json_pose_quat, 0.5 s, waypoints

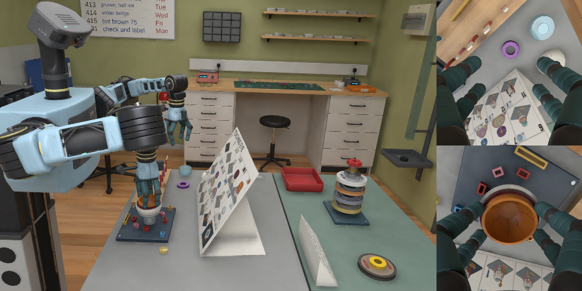R 281 40 101, 0 0 -100, -43 90 0, 54, tips 19 -35 131, 19 36 131, -19 37 131, -19 -36 131. L 338 344 199, 0 0 -100, 65 76 0, 60, tips 19 38 131, 19 -38 131, -19 -38 131, -19 37 131. Base. Camera 493 -916 638, 1 94 -34, 100 0 3
{"right": {"position": [0.281, 0.040, 0.101], "rotation": [0.000, -0.223, 0.975, 0.000], "gripper": 0.054, "thumb": [0.019, -0.035, 0.131], "index": [0.019, 0.036, 0.131], "middle": [-0.019, 0.037, 0.131], "ring": [-0.019, -0.036, 0.131]}, "left": {"position": [0.338, 0.344, 0.199], "rotation": [0.001, 0.345, 0.939, 0.001], "gripper": 0.060, "thumb": [0.019, 0.038, 0.131], "index": [0.019, -0.038, 0.131], "middle": [-0.019, -0.038, 0.131], "ring": [-0.019, 0.037, 0.131]}, "base": [0.000, 0.000, 0.000]}

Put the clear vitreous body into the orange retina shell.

{"right": {"position": [0.281, 0.037, 0.112], "rotation": [-0.001, -0.223, 0.975, 0.000], "gripper": 0.065, "thumb": [0.019, -0.041, 0.131], "index": [0.019, 0.040, 0.131], "middle": [-0.019, 0.040, 0.131], "ring": [-0.019, -0.041, 0.131]}, "left": {"position": [0.339, 0.349, 0.192], "index": [0.019, -0.039, 0.131]}}
